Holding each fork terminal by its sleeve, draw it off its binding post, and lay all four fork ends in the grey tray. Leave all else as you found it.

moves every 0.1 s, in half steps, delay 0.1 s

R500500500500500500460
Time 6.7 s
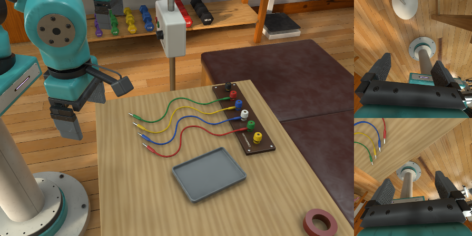C542 R456599359500600500477500403094 L447608484501600500477500403094

R510502503500498498460
R523506509500496498460
R544510517500494496460
R568516524499490492460
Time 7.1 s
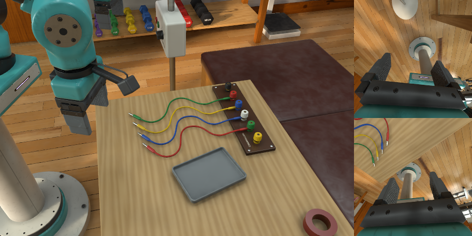C542 R458599360501600500479500402072 L447608484501600500477500403094

R587520532499486490467
R597522535501484490500
R599522535501484488500
R599524535499484488500
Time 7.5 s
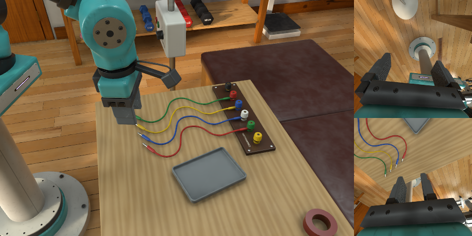C542 R479604367508600501490502401031 L447608484501600500477500403094

R600522538499484488500
R600522538499484488500
R598522537499484488500
R600524538501484488500
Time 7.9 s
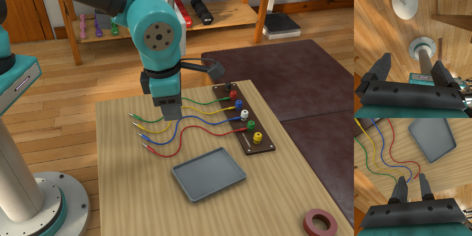C542 R501609374517599502502502400030 L447608484501600500477500403094

R599522535501484488500
R599522535500484486500
R591522535499486488500
R581520529501488490500
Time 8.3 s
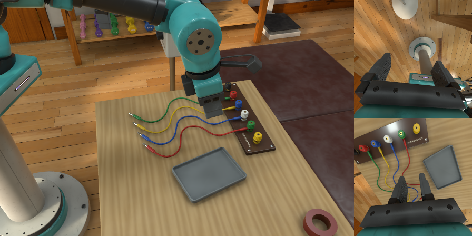C542 R520613381524597504513501401030 L447608484501600500477500403094

R570514524501490492500
R554512520499492492500
R535508514499494494500
R517502506
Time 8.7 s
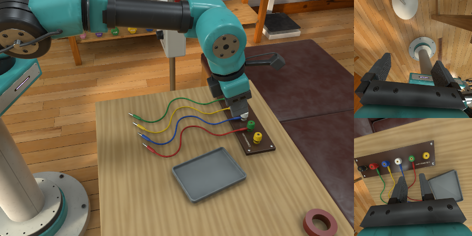C542 R535616387529595506521500402030 L447608484501600500477500403094

R506502503
hold
hold
R502510498
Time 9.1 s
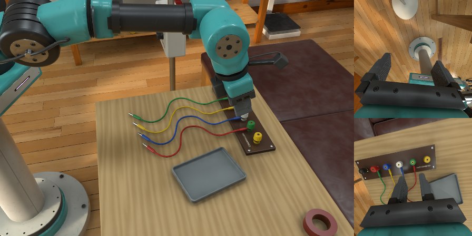C542 R537617387530595507522500402030 L447608484501600500477500403094

R502522498
R504538500
R506548501500502502492
R504554498
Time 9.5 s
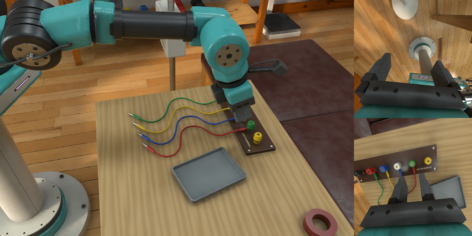C542 R538623387530595506522500402030 L447608484501600500477500403094

R502550498
R502542498
R500540502
R500524500
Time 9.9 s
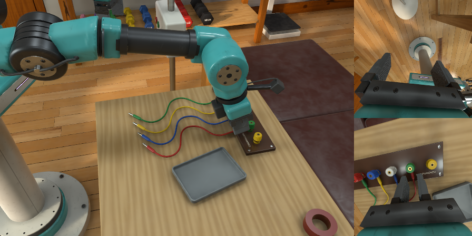C542 R539634387529595506521500402022 L447608484501600500477500403094

R500514500
hold
hold
hold
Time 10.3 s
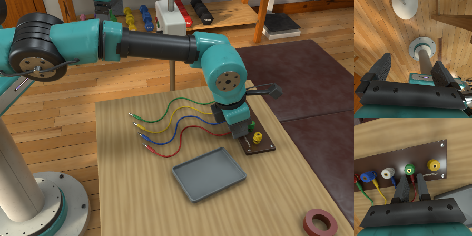C542 R538636387529595506521500402022 L447608484501600500477500403094

R500500500500500500478
hold
hold
hold
hold
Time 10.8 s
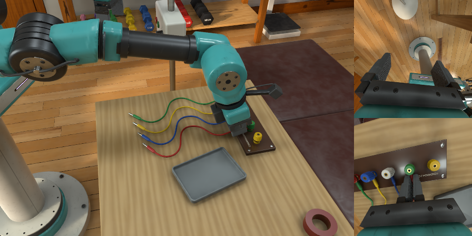C542 R538636387529595506521500402006 L447608484501600500477500403094

hold
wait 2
R494500497
R484500496
R475500493
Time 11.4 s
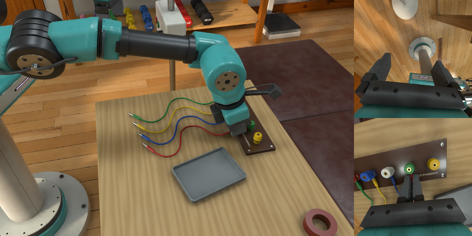C542 R538636387529595506521500402006 L447608484501600500477500403094

R471496493
R471480493
R473462491500504500500
R476456479500514504500
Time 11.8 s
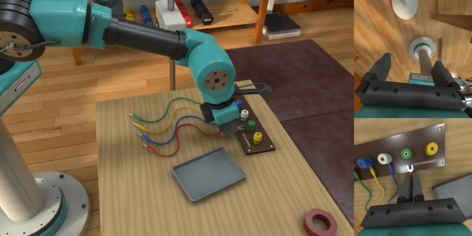C542 R531633385530595506521500402006 L447608484501600500477500403094

R478460467501526508500
R479470459501532510500
R479478459499532510500
R479486459499532510500
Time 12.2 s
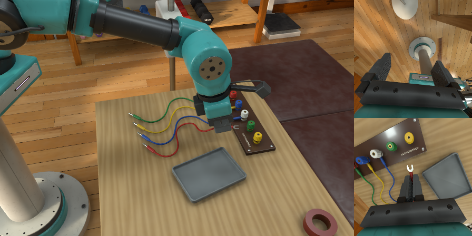C542 R527626379526597502504501400006 L447608484501600500477500403094

R477492459501534510500
R477500459503534510500
R479502459505532511500
R478504461505532509500
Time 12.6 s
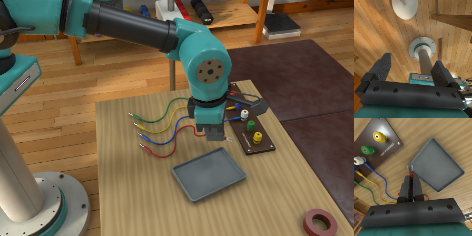C542 R521624369517599497475501403006 L447608484501600500477500403094

R478506461503532508500
R477508459503534510500
R478508461505534511500
R478508461505532509500
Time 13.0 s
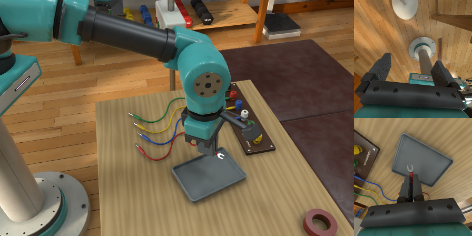C542 R516626361509600497452502413006 L447608484501600500477500403094

R476508461503532508500
R478506465503530508500
R481506470503526508500
R487504474503520506500
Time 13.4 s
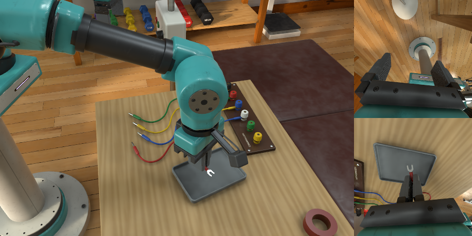C542 R511627353502600499432501426006 L447608484501600500477500403094

R492502485502512504500
R497502494500506502500
hold
R500500500
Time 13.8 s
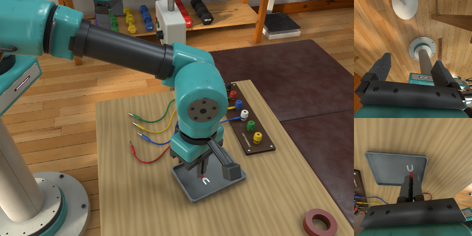C542 R510628350500600500426500432006 L447608484501600500477500403094

hold
R500502500
R498514500
R498528500
R498536498
R498538498
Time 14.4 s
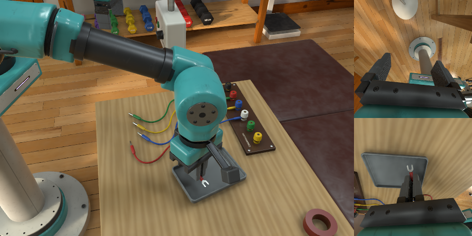C542 R509631350500600500426500432006 L447608484501600500477500403094

R500528500
R500516502500500500510
R500506500500500498509
hold
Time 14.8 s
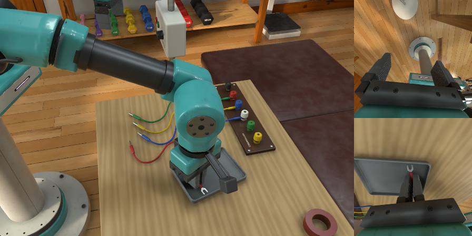C542 R509637349500600500426500432006 L447608484501600500477500403094

R500498500500500500500
hold
hold
hold
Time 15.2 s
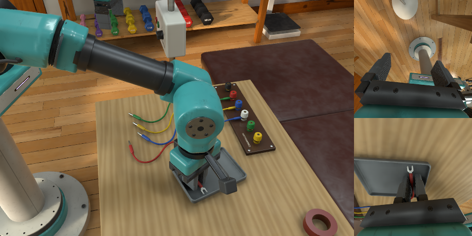C542 R509637349500600500426500432015 L447608484501600500477500403094

R500486500
R502470502500498500506
R509454513500492498500
R515448528498484498513
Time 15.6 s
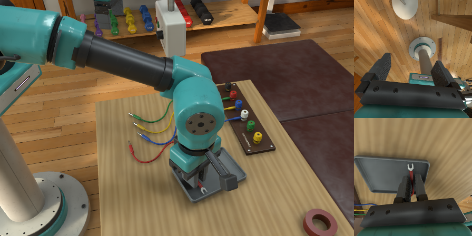C542 R509635349500600500427500432015 L447608484501600500477500403094

R521458541496474496500
R526478551495466493500
R530490554495466493500
R530492556497466494500
